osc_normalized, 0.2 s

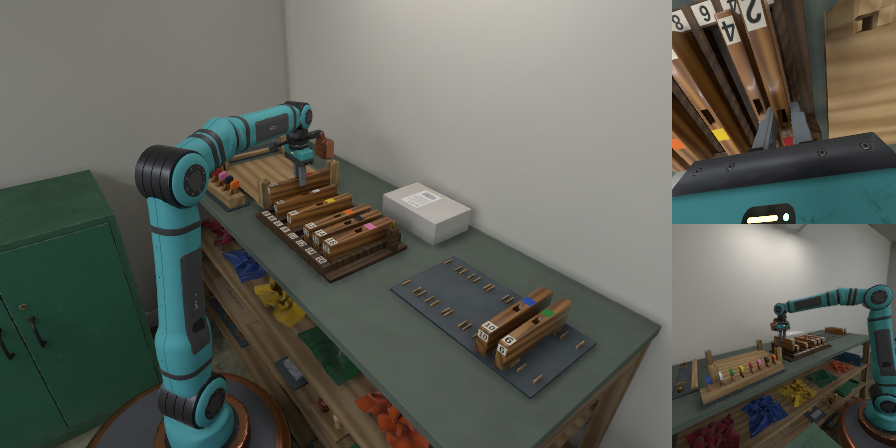R 589 365 977, 0 0 -100, -7 100 0, 19. Base. Camera -12 -847 1610, 45 73 -51, 85 -53 -1

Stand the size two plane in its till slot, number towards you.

[0.000, -0.005, -0.113, 0.000, 0.000, 0.000, 0.99, 0.000, 0.000, 0.000]
